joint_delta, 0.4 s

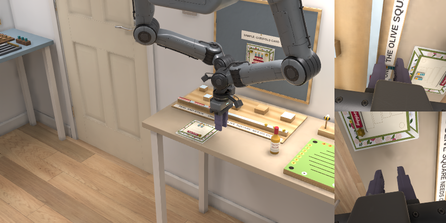R joints 3 26 -77 96 -27 -70 14, 117 -45 66, 0 0 -100, 100 0 0, 27. L joints 7 15 -59 84 -42 -70 11, 237 21 66, 0 0 -100, -100 -2 0, 19. Torso joints 772. Base. Camera -1145 -850 963, 66 57 -48, 64 -77 -4

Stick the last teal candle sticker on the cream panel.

R473555681532331536498500 L480559420553571514511497
